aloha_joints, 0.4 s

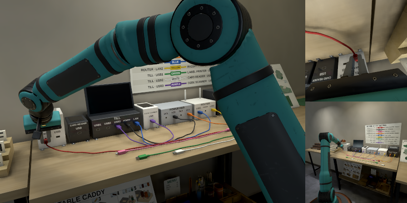R joints -40 22 88 -28 43 49, 805 522 50, 58 6 -82, -11 99 0, 12. Camera -97 413 330, 93 -32 -19, -34 -94 -5
[-0.690, 0.380, 1.527, -0.484, 0.755, 0.853, 0.11]

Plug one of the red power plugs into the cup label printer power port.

[-0.677, 0.408, 1.489, -0.473, 0.757, 0.830, 0.00]
